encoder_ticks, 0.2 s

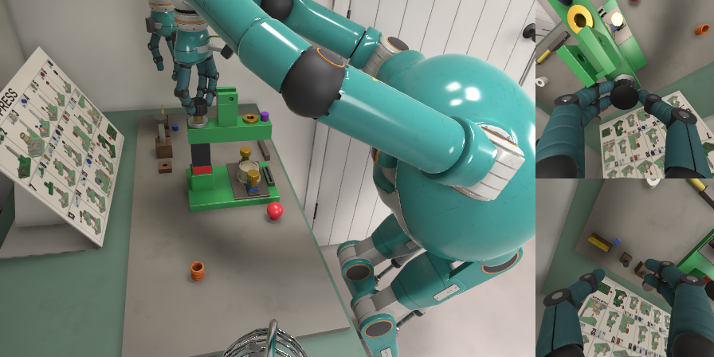R joints 136 52 -85 43 103 -105 -113, 660 -247 207, 0 0 -100, -70 71 0, 55, tips 0 -37 145, 12 35 147, -12 36 146. L joints 142 35 -76 57 108 -107 -62, 571 10 242, 0 0 -100, 46 89 -1, 31, tips 0 25 145, 12 -23 146, -12 -24 146. Torso joints 337. Base. Camera 509 729 599, -10 -79 -61, -100 8 5
3598,2642,1082,2540,3224,848,762,55,0,-37,145,12,35,147,-12,36,146,3668,2451,1183,2691,3277,828,1348,31,0,25,145,12,-23,146,-12,-24,146,337,0,0,2048

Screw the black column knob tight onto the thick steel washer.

3595,2642,1082,2541,3224,849,762,55,0,-37,145,12,35,147,-12,36,146,3678,2448,1160,2684,3294,839,1427,34,0,27,145,12,-25,146,-12,-26,146,339,0,0,2048
